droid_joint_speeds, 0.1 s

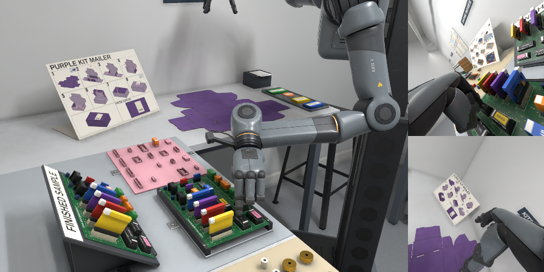R joints 49 74 -17 116 -110 93 -136, 507 -198 1239, 0 0 -100, 100 0 0, 96, tips 17 -13 122, 29 106 123, 6 107 125, -18 107 121. L joints -24 14 17 104 -42 -84 93, 251 618 901, -10 40 -91, 25 -87 -41, 0, tips 23 -44 81, 24 -49 124, 6 -44 75, -13 -40 67. Torso joints 755. Base. Camera 159 1225 1342, 26 -88 -41, -96 -28 0

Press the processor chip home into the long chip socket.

[0.04, -0.03, -0.04, -0.01, -0.02, 0.02, 0.01, 0.00, 0.000, 0.000, 0.000, 0.000, 0.000, 0.000, 0.000, 0.000, 0.000, 0.000, 0.000, 0.000, 0.02, 0.00, -0.01, -0.10, -0.01, 0.05, 0.05, 1.00, 0.000, 0.000, 0.000, 0.001, -0.016, 0.006, 0.000, 0.000, 0.000, 0.000, 0.000, 0.000, -0.001, 0.000, 0.000, 0.00]
